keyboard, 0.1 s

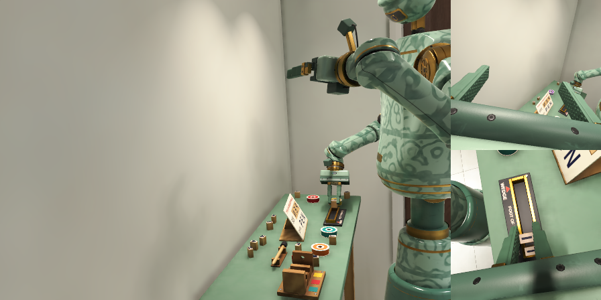R 388 494 1476, -21 85 -49, -92 -1 38, 21. L 206 4 906, -33 7 94, 93 20 31, 110. Base. Camera 553, -1 17 99, 100 9 0

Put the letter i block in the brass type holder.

R> f2 w1 x21
